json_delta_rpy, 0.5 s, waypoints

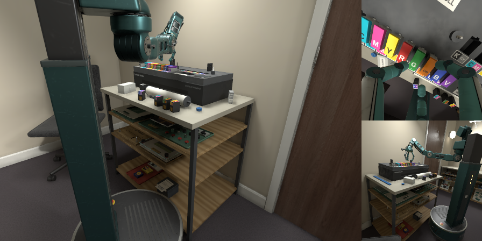R 355 533 1002, -14 3 -99, 39 -92 -9, 64, tips 0 -39 153, 35 20 153, -35 20 153. Base. Camera -34 -715 1107, 35 85 -38, 93 -38 2

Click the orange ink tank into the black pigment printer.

{"arm": {"position": {"x": 1.4, "y": -3.2, "z": -2.5}, "rotation": {"roll": -0.5, "pitch": -2.2, "yaw": 0.0}, "grip": 0.13, "thumb": {"thumb_x": 0.0, "thumb_y": 23.8, "thumb_z": 0.0}, "index": {"index_x": -20.9, "index_y": -11.7, "index_z": 0.1}, "middle": {"middle_x": 20.9, "middle_y": -12.2, "middle_z": 0.1}}, "base": {"forward": -0.1, "left": 0.0, "turn_left": 0.0}}
